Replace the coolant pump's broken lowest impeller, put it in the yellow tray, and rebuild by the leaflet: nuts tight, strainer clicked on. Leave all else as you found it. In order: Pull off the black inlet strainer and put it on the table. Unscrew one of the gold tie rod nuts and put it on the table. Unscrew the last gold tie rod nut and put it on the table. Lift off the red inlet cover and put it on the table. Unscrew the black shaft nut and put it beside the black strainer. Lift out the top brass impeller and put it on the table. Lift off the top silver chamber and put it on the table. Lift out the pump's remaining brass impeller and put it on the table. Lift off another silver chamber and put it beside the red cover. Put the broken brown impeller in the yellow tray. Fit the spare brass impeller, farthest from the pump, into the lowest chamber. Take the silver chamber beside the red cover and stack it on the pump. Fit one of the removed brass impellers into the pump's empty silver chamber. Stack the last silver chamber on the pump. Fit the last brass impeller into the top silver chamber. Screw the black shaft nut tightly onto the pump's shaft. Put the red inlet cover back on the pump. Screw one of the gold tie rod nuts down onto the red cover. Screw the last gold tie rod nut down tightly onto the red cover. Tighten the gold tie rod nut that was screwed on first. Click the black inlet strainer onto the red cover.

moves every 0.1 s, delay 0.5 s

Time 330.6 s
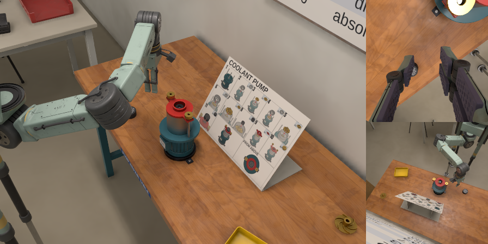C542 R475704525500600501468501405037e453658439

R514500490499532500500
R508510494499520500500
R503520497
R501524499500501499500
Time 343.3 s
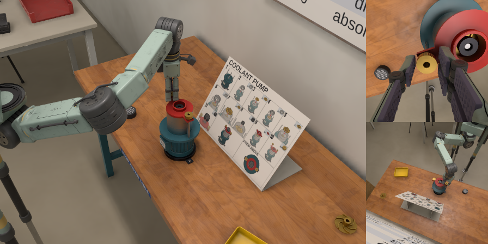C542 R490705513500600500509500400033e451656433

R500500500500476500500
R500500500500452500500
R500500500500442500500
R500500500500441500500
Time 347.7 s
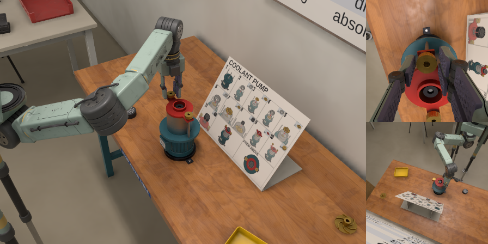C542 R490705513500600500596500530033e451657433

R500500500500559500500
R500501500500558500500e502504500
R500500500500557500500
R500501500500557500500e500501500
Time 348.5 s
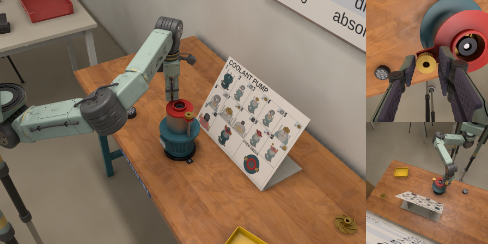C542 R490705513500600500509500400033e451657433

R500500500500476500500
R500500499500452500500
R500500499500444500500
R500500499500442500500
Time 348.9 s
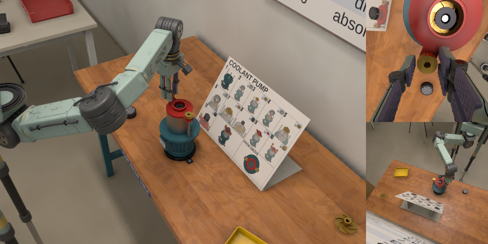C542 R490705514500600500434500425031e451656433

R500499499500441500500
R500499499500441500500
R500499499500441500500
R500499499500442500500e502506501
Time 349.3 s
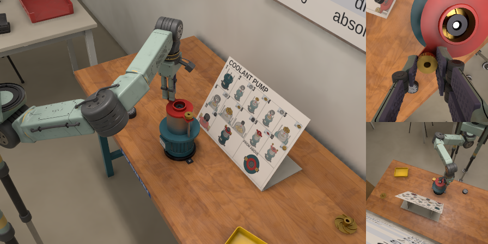C542 R490705514500600500473500404026e452658433

R501499499500441500500e500501500
R501499499500442500500
R501499499500442500500e499498499
R501499499500443500500
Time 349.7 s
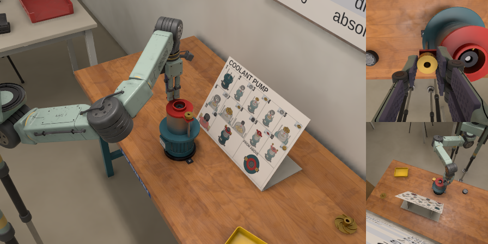C542 R490705514500600500558500418026e454664433

R501499499500441500500e501503500
R501499499500441500500e498496499
R501499500500441500500
R501499500500442499500e501504500
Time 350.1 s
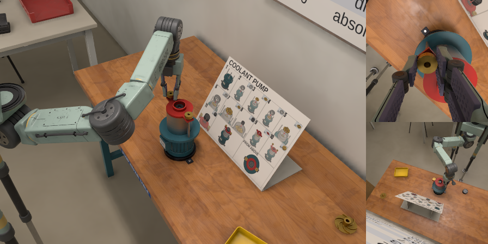C542 R490705514500600500600500494026e455667433

R501499500500441500500e498495499
R501499500500441500500
R501499500500442500500e501503500
R501499500500442500500e498496499
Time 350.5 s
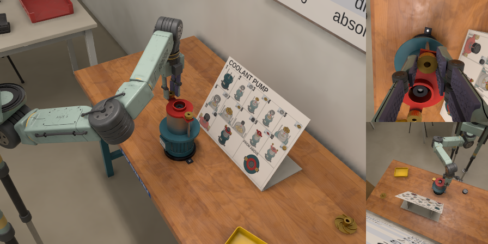C542 R490704514500600500567500574026e455666433

R500499500501442500500
R500499500501446500500
R500499500500467500500
R500499500500488500500
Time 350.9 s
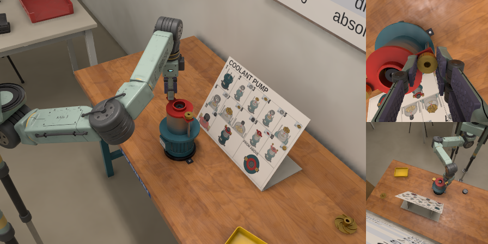C542 R490704513500600500483500599026e455666433

hold
hold
hold
hold
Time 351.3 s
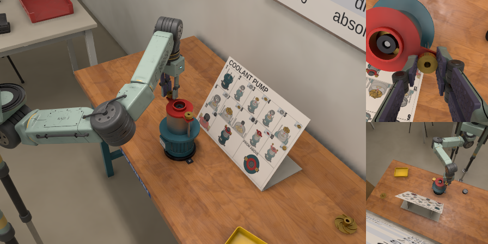C542 R490704513500600500417500556026e456668434

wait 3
R500499500500501500510
R500499500500505500507
R500499500500525500500e497491499
R500500500500547500500
R500500500500556500500
R500500500500559500500
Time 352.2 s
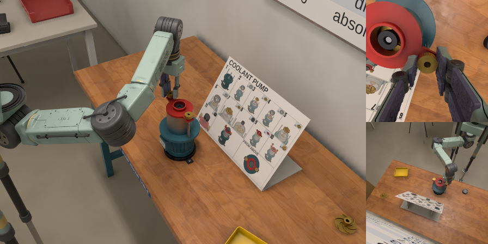C542 R490704513500600500415500552027e456668434

R500500499500557500500
R500500499500558500500
R500500500501558500500
R500499500500559500500e495490499
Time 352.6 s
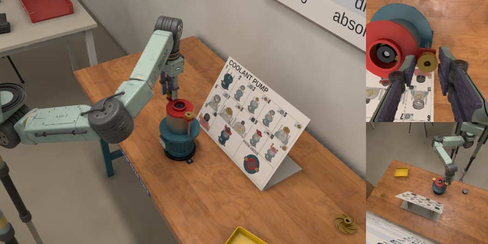C542 R490704514500600500450500586033e455665433

R500500500500559500500e498495500
R500500501500557500500e499497501
R500500500500559500500e500501499
R500500500500559500500
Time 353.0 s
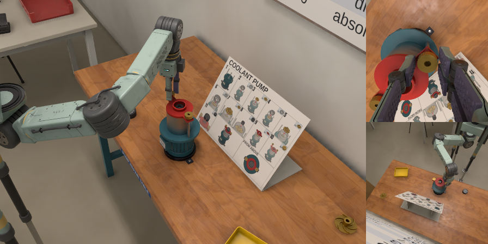C542 R490704513500600500534500594033e452660433

R500500500500558500500e500502499
R500499500500559500500
R500500500500558500500e501502499
R500500500500558500500e501501500
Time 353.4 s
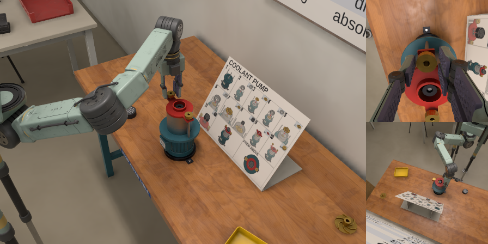C542 R490704513500600500595500532033e451657433

R499501500500558500500e501504499
R500500500500558500500e500501499
R500500500500558500500e500499500
R500499500500558500500e500500500
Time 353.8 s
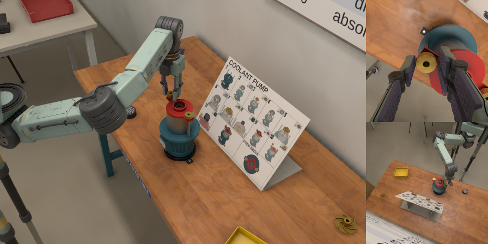C542 R490704513500600500584500446033e451656433

R500500500500559500500e499498500
R500500500500558500500e500501500
R500500500500557500500
R500500500500557500500e501501500
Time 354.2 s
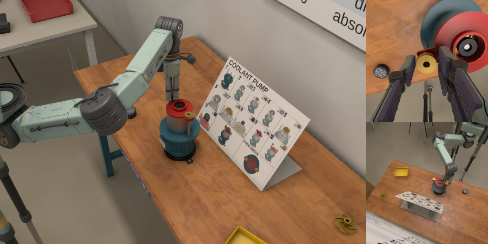C542 R490704513500600500512500401033e451657433

R500499500500558500500e501501500
R500501500500555500484
R500500500500532500500
R500499500500511500500
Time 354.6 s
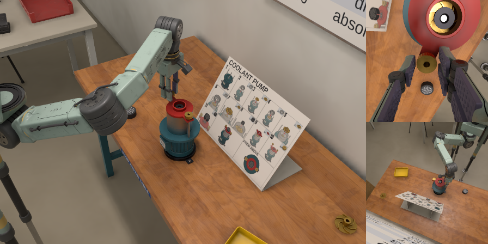C542 R490704513500600500430500429033e451657433

R500500500
hold
hold
hold
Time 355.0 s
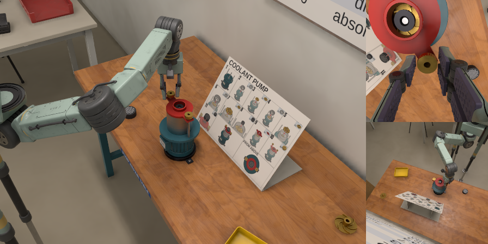C542 R490704513500600500400500502030e450655433

hold
hold
hold
hold
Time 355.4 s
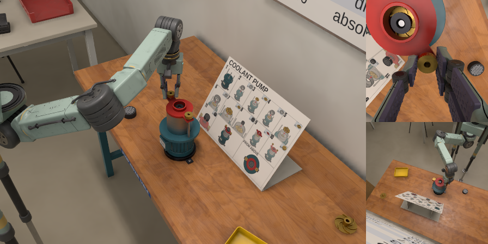C542 R490704513500600500400500506026e450654433

hold
R500501500
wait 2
R500501500500475500500
R500501500500451500500
R500501500500442500500
R500501500500441500500e508518500
R500501500500441500500
R500501500500441500500
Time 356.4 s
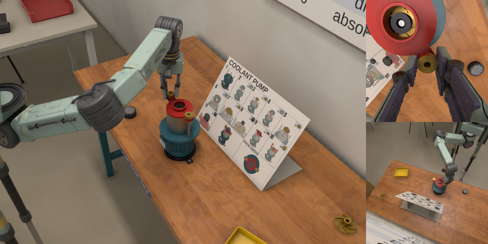C542 R490704513500600500400500506026e450654433

R500501500500441500500
R500501499500441500500
R500501499500441500500e501502500
R500501499500441500500
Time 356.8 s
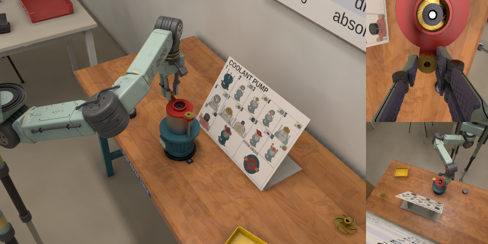C542 R490704514500600500427500432026e453660433

R500501499500441500500e501504500
R500501499500442500500e498497499
R500501499500441500500
R500501499500442500500e501503500
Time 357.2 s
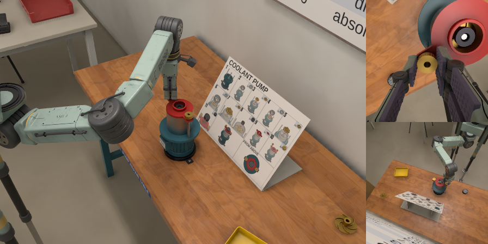C542 R490704514500600500507500400026e455666433

R501501499500442500500e499497499
R501501499500441500500
R501501499500441500500e500501499
R501501499500441500500e499497500
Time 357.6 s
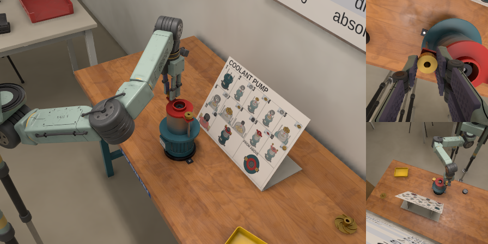C542 R490704514500600500582500443026e455666433

R501501499500442499500
R501501499500442499500e500500499
R501501500500441500500e499498499
R501501500500441500500
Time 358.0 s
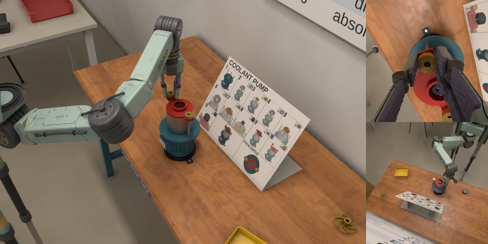C542 R490704514500600500596500528026e455666434

R501501500500442500500e499499499
R501501500500441500500e498496499
R501501500500442500500
R501500500500447500500
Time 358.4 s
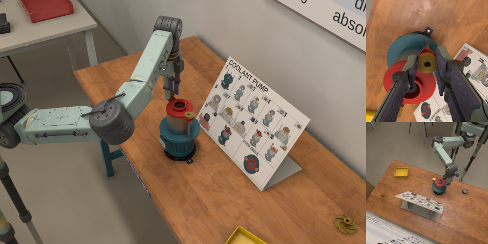C542 R490704514500600500539500592026e455666433

R500498500500467500500
R500496500
R500497500500498500500
hold
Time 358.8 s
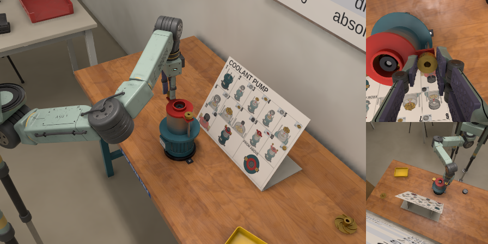C542 R490704513500600500451500587026e455665433

hold
R500489500
R501478498500503500500
R510475489500514500500
